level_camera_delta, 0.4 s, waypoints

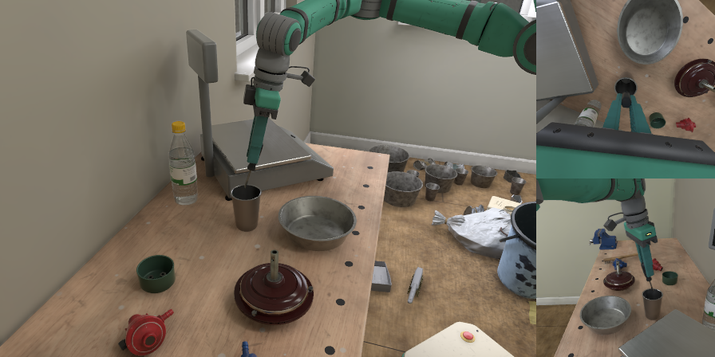R -32 437 868, -20 98 -2, 8 -1 -100, 17. Camera 637, 0 50 87, 100 -1 0

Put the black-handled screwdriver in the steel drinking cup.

R491561498500500500491
